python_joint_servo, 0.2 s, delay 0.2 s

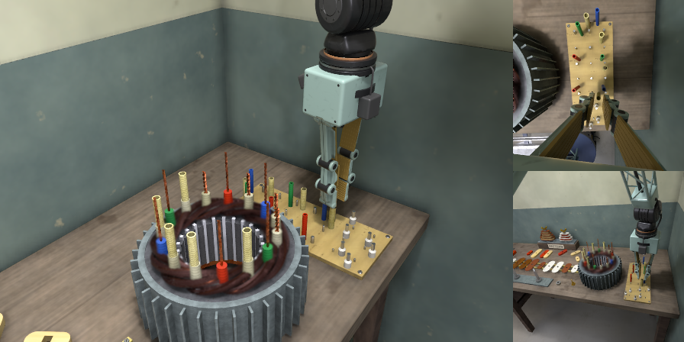R joints 22 47 100 0 33 -12, 774 -301 98, 0 0 -100, -17 -98 0, 21. Torso joints 166. Camera 467 335 565, 52 -67 -52, -79 -61 -1
arm.servo_j([0.385, 0.821, 1.737, 0.003, 0.584, -0.212])
arm.gripper.move(0.021)
torso.move(0.166)

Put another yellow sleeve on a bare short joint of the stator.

arm.servo_j([0.384, 0.837, 1.741, -0.002, 0.562, -0.208])
